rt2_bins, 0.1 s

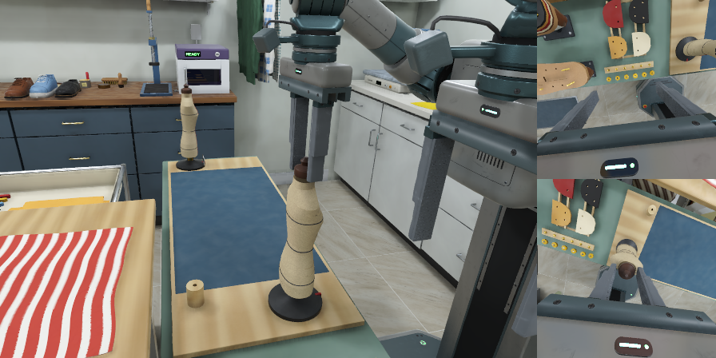R 529 64 291, 0 0 -100, 17 -99 0, 46. L 474 353 298, 0 0 -100, 0 -100 0, 128. Base. Camera 741 579 509, -25 -88 -40, -96 26 3

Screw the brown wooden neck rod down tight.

0 128 128 128 128 128 171 164 128 128 128 128 128 128 0 128 128 128
